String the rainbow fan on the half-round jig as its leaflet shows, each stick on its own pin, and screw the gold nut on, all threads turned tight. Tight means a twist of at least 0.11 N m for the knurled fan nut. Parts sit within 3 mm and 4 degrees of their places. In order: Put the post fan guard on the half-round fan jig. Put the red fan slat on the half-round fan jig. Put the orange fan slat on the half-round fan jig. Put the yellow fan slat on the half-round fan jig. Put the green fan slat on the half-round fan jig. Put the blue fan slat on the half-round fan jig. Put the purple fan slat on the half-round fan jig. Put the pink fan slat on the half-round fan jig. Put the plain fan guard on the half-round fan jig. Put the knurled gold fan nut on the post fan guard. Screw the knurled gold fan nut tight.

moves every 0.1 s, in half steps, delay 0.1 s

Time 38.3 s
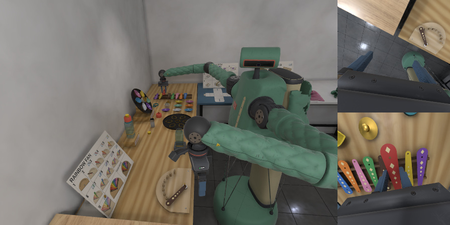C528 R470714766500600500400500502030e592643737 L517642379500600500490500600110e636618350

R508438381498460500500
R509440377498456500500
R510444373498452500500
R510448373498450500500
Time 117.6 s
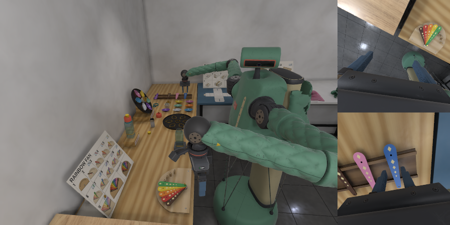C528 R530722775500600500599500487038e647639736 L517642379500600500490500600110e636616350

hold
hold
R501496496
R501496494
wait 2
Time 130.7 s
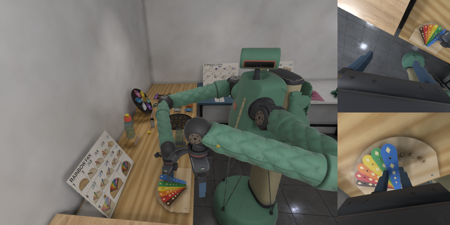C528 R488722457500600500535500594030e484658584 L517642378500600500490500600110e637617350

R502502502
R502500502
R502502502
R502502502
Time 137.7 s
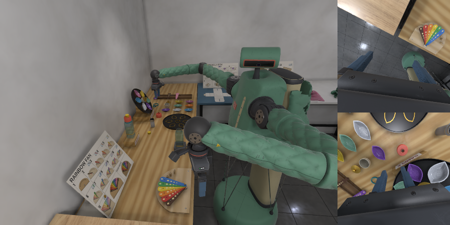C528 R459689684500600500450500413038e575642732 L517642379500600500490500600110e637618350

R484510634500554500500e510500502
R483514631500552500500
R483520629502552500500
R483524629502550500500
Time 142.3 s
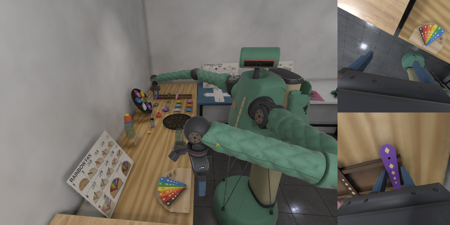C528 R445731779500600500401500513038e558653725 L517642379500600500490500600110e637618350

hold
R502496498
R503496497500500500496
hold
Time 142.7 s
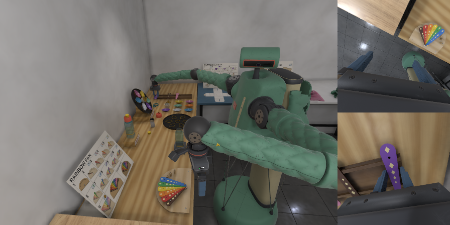C528 R445731779500600500401500513034e557653725 L517642379500600500490500600110e637618350

R502496498500500502496
hold
hold
R502494498
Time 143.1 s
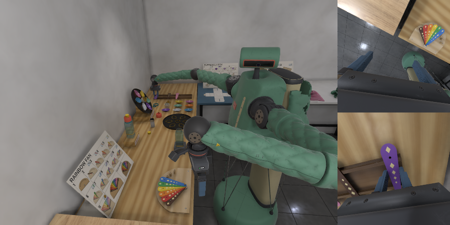C528 R445731779500600500401500513030e558653725 L517642379500600500490500600110e637618350

R502490498502500500506
R502484498
R502476498
R503468497
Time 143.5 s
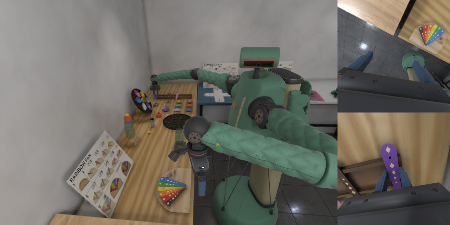C528 R446730779500600500401500513030e559653725 L517642379500600500490500600110e637618350

R503466497
R500468498
R500476498
R500484498
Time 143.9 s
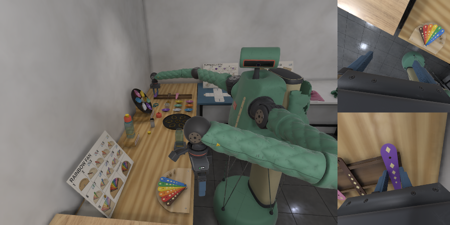C528 R446724779499600500401499513030e560651726 L517642379500600500490500600110e637618350

R502488498
hold
hold
hold
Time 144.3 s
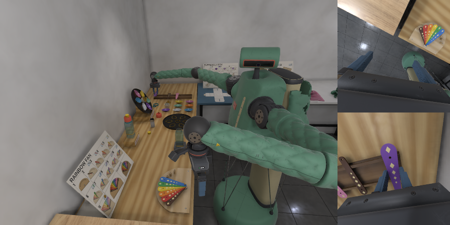C528 R446722779500600500401499513030e560650726 L517642379500600500490500600110e637618350

R504484491
R508474481500496500500
R515466462500490500500
R522464439498486500500
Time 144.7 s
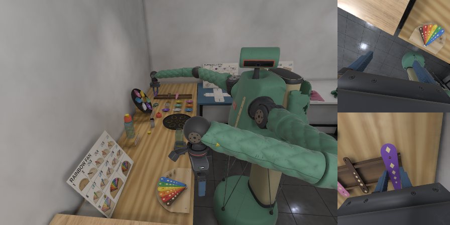C528 R446719776500600501401500511030e562649727 L517642379500600500490500600110e637618350

R529462416498480500500
R536460397500472500500
R539462390500468500500
R539464384498466498500
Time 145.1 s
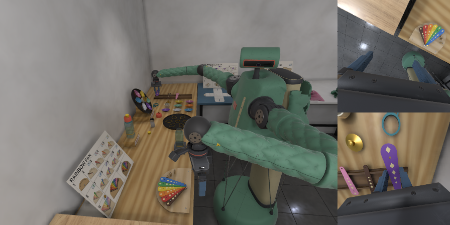C528 R452711757499600501400499494030e575646732 L517642379500600500490500600110e637618350

R539466384498464498500
R539468384498460500500
R539470382498458500500
R539472380498456500500
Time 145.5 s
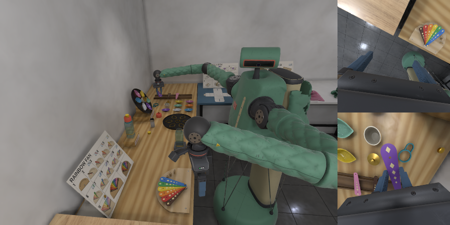C528 R460705732499600501406500466030e586644735 L517642379500600500490500600110e637617350

R539478380498454498500
R539482382498454498500
R536488379498452500500
R534492378498450500500
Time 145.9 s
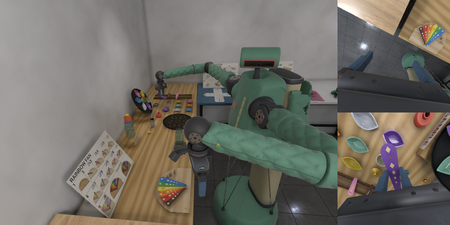C528 R468701706500600501423500437030e591643737 L517642379500600500490500600110e637617350

R530496376498448500500
R528500377498446500500e465500492 Le497484503
R524504374500444500500e455500490
R522504368500442500500
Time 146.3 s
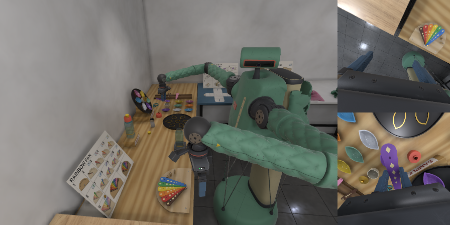C528 R474701681500600500451500413030e588643736 L517642379500600500490500600110e637617350

R517506371500442498500
R512506376498444498500
R509504377498444500500
R507504379498444500500e415504468
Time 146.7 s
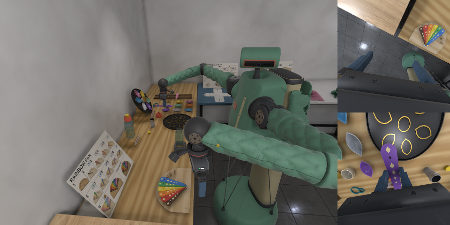C528 R476702652500600501494501400030e576644733 L517642378500600500490500600110e637617350

R505504376498442500500
R503500378500442500500
R501500377500442500500
R500500375498442500500
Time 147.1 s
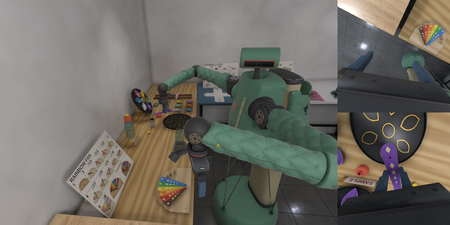C528 R476703625500600501537501407030e558645725 L517642378500600500490500600110e637617350

R501500379498444500500e402508437
R501498377500442502500e399506428
R501494379500444502500e401504422
R503496378498444500500e401506412
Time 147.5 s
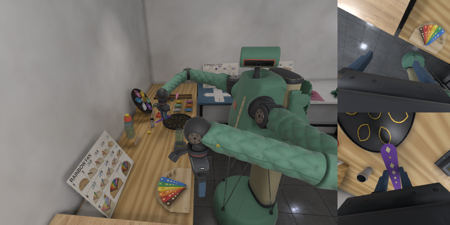C528 R476703598500600501573501432030e536647712 L517642378500600500490500600110e637617350

R504492382498446500500e409504412
R505488376498444500500
R507488379500444500500
R507486379500446500500
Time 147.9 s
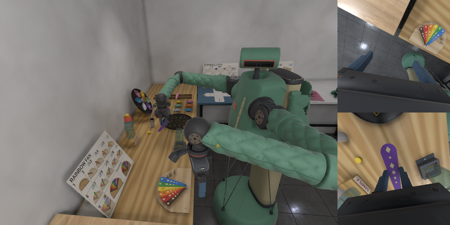C528 R476702571500600500595500468030e516648694 L517642378500600500490500600110e637617350

R511488377498448500500e426498393
R513488380498450502500
R514488382500452502500
R517492381500452500500
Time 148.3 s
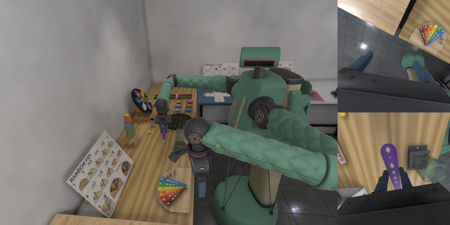C528 R478700544500600500600500507030e500647671 L517642378500600500490500600110e637617350

R518494377498452500500
R517498381498456500500
R519502381498456500500e462500377
R519506381500458502500
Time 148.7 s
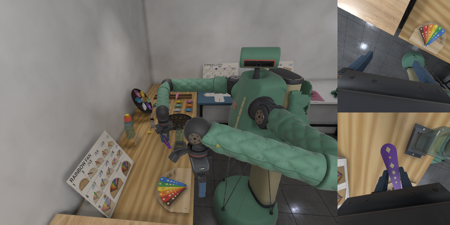C528 R481700516501600501591499542030e489647645 L517642378500600500490500600110e637617350

R518510383500462502500
R519516381498462500500
R517522387498466500500
R518526391498468502500
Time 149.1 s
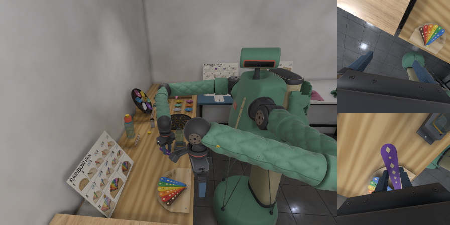C528 R484703490501600501575499566030e483648619 L517642378500600500490500600110e637617350

R518528404498474502500
R513530423500480502500
R511532441500484500500
R507532459498488500500
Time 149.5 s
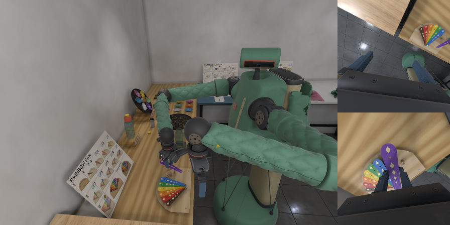C528 R487710470500600501561499579030e482651598 L517642378500600500490500600110e637617350

R503530478498492502500
R502528490
R502522498500498500500
R504518501
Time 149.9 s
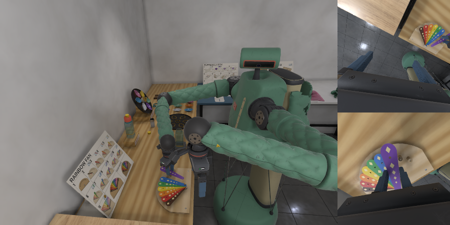C528 R487717465500600500557500582030e483655591 L517642378500600500490500600110e637616350

R502512502
R502508502
R502504502
R502502502
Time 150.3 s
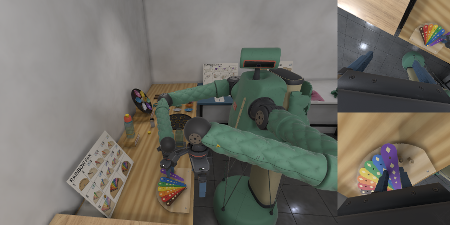C528 R487720465500600500557500582030e483657591 L517642378500600500490500600110e637617350

hold
hold
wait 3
R503498505
R503498507
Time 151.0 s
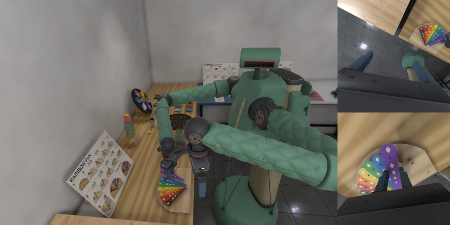C528 R487721465500600500557500582030e483657591 L517642378500600500490500600110e637617350

hold
hold
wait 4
R505498497
R508498494
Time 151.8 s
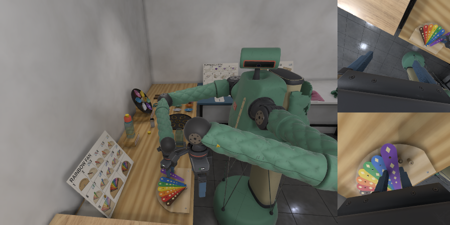C528 R487721465500600500557500582030e483657592 L517642378500600500490500600110e637617350

R511496488
R513496487
R511500488
R508502492
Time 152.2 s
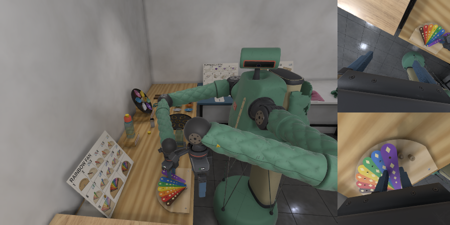C528 R489721462500600500557500582030e484657589 L517642378500600500490500600110e637617350

R505502497
R504502501
R502502502
R502502502
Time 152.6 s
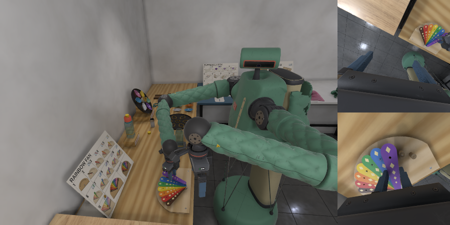C528 R490722461500600500557500582030e484658587 L517642378500600500490500600110e637616350

R502502502
R502502502
R502502502
R502502502
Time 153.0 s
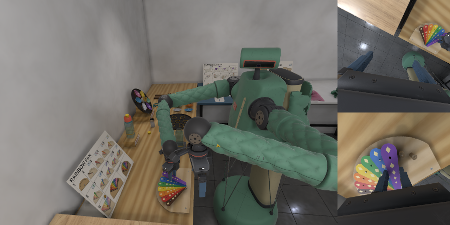C528 R490723461500600500557500582030e484659587 L517642378500600500490500600110e637616350

hold
hold
hold
R502500500
R502504500
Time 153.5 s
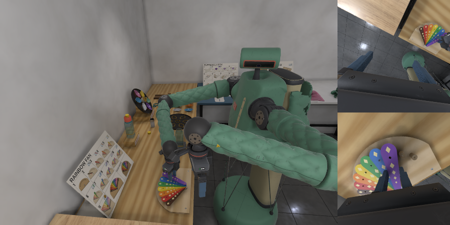C528 R490724461500600500557500582030e484659588 L517642378500600500490500600110e637616350

R502504502
R502504502
R502504502
R502502502498500500510
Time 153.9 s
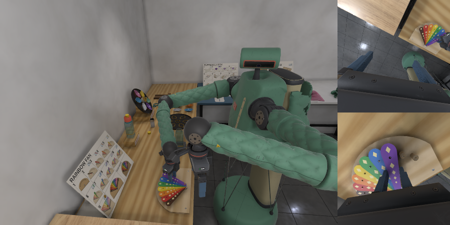C528 R490726461500600500557500582030e484660587 L517642378500600500490500600110e637616350

R502500502498500500508
hold
hold
hold
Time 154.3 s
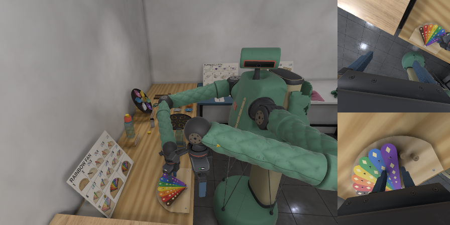C528 R490726461500600499557500582038e484661588 L517642378500600500490500600110e637616350

hold
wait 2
R502484502
R502470502
R502460502
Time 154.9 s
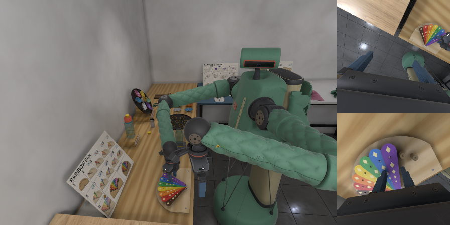C528 R490724461500600500557500582038e484660588 L517642378500600500490500600110e637616350

R502458509500502500500
R498460528
R490460551500504500500
R484456578500506500500
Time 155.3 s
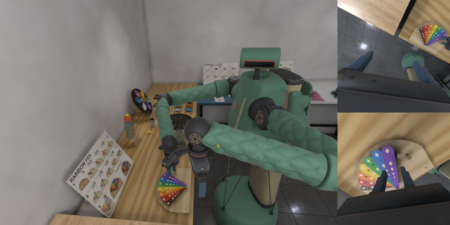C528 R489716465500600500558500582038e483656591 L517642378500600500490500600110e637617350

R479452600500506500500
R478452616500508500500
R480456623500508500500
R479462629502510500500
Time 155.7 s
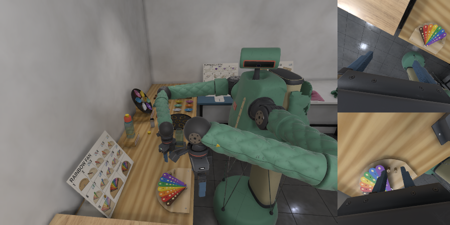C528 R485707487500600499562501578038e482651611 L517642378500600500490500600110e637617350

R482470625502510500500
R483476627500512498500
R485480630500512498500
R487486632502512500500
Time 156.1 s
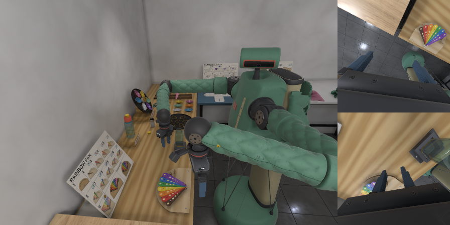C528 R481701515500600499568501573038e486647638 L517642378500600500490500600110e637617350

R491492631502512500500
R495498632500514500500e550500614
R495502632500514500500e556496613
R497504633500514500500
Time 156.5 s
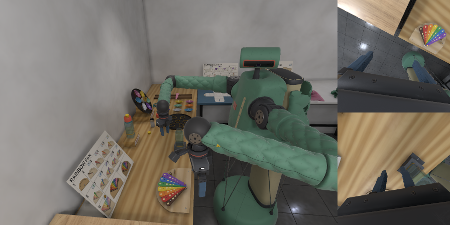C528 R479700544499600499575501566038e497646666 L517642378500600500490500600110e637617350

R501506633500514498500
R503506632502514498500
R505508632502514500500
R507508631500516500500e586498591
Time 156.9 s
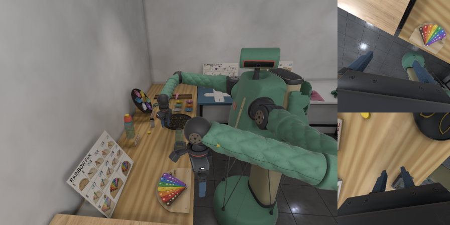C528 R480702573500600500582500557038e514647691 L517642378500600500490500600110e637618350

R510506629500516500500e592494591
R511502634500516500500e598494584
R513502634500516500500
R514498630500516500500
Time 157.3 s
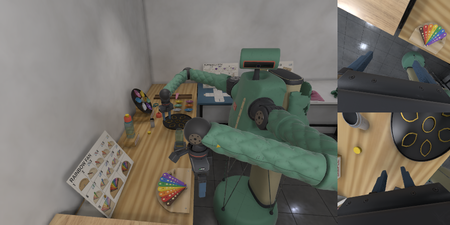C528 R482703601500600499588501547038e536646712 L517642378500600500490500600110e637618350

R515502635502516498500
R516498631502514500500
R515494633500516500500e607486551
R516492629500516500500
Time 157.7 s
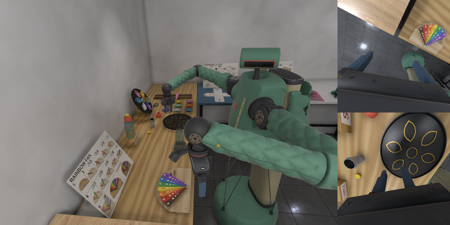C528 R485703630500600500593501537038e562645727 L517642378500600500490500600110e637618350

R518492631502516500500
R519494633502516500500
R517488633500516500500
R516488631500514500500
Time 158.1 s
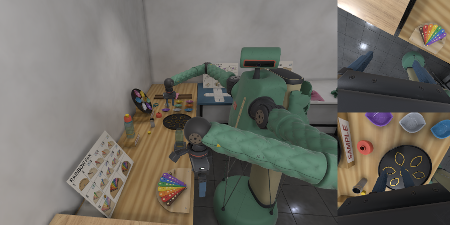C528 R489702658499600500597501525038e586643736 L517642379500600500490500600110e637617350

R517488633500514500500
R518486631500514500500
R516488629502514500500e562496508
R516490629502514498500e556500506
